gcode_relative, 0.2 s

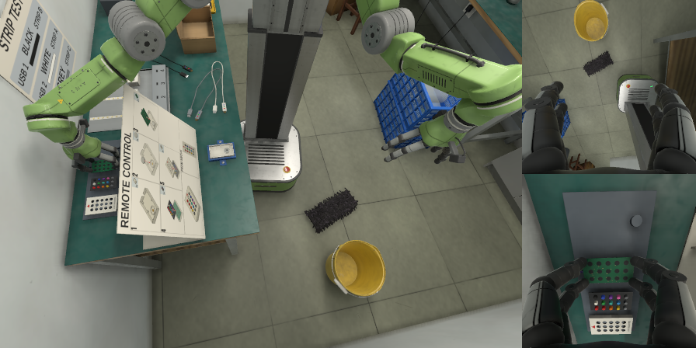R 399 -620 811, 0 0 -100, -17 98 0, 61, tips 18 -38 147, 18 38 147, -18 39 147, -18 -40 147. L 432 342 1016, 0 0 -100, 0 -100 0, 126, tips 18 74 147, 18 -74 147, -18 -74 147, -18 74 147. Base. Camera 755 -135 1584, -40 7 -92, 0 100 8

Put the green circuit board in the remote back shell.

T1 G91 G1 X-0.1 Y0.2 Z1.8 A0.0 B0.0 C0.0 S45.7
T1 M100 (thumb) 0.0 -16.3 3.3
T1 M100 (index) 0.0 21.2 6.6
T1 M100 (middle) 0.0 21.4 6.6
T1 M100 (ring) 0.0 -21.0 6.5
